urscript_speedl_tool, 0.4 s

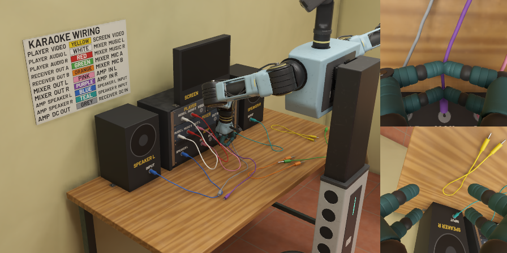R 629 824 2189, -30 95 6, -21 0 -98, 57, tips 19 -37 119, 19 37 119, -19 37 119, -19 -37 119. L 147 974 1909, -4 100 4, -67 0 -74, 0, tips 19 6 109, 19 -6 109, -19 -7 108, -19 7 108. Base. Camera 1015, 0 41 91, 100 1 0

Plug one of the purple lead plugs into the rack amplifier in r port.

speedl(in_tool([0.000, 0.000, 0.000, 0.00, 0.00, 0.00]), a=5) # right
rq_move(125) # right
set_thumb([0.000, 0.000, 0.000]) # right
set_index([0.000, 0.000, 0.000]) # right
set_middle([0.000, 0.000, 0.000]) # right
set_ring([0.000, 0.000, 0.000]) # right
speedl(in_tool([0.001, 0.001, 0.001, 0.00, 0.00, 0.00]), a=5) # left
rq_move(255) # left
set_thumb([0.000, 0.003, 0.003]) # left
set_index([0.000, -0.003, 0.003]) # left
set_middle([0.000, -0.003, 0.003]) # left
set_ring([0.000, 0.003, 0.003]) # left
set_base([0.000, 0.000, 0.000])
